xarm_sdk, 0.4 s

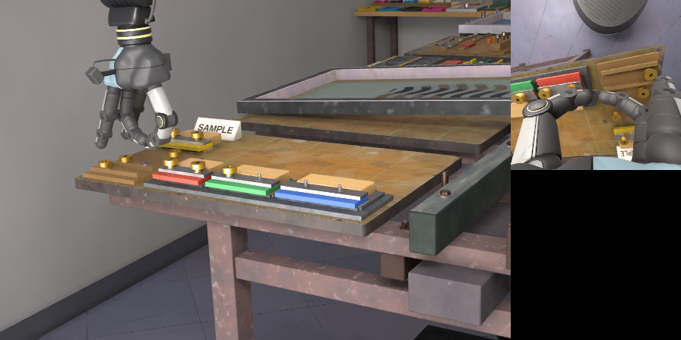R 434 174 65, 3 -4 -100, -47 88 -5, 9, tips 0 -18 158, 30 108 170, 0 15 160, -30 114 166. Base. Camera 295 -1281 431, 21 94 -28, 97 -24 -6
arm.set_servo_cartesian([434.0, 173.7, 65.3, -177.3, 0.2, -151.8])
arm.set_gripper_position(51)
arm.move_thumb(0.0, -17.8, 157.9)
arm.move_index(30.3, 107.7, 170.4)
arm.move_middle(0.0, 14.6, 160.2)
arm.move_ring(-30.3, 113.7, 166.3)
base.move(0.0, 0.0, 0.0)

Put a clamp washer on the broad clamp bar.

arm.set_servo_cartesian([491.2, 118.5, 66.5, -177.4, 0.2, -162.8])
arm.set_gripper_position(0)
arm.move_thumb(0.0, -14.9, 156.1)
arm.move_index(30.3, 113.4, 165.7)
arm.move_middle(0.0, 9.8, 158.4)
arm.move_ring(-30.3, 114.3, 165.8)
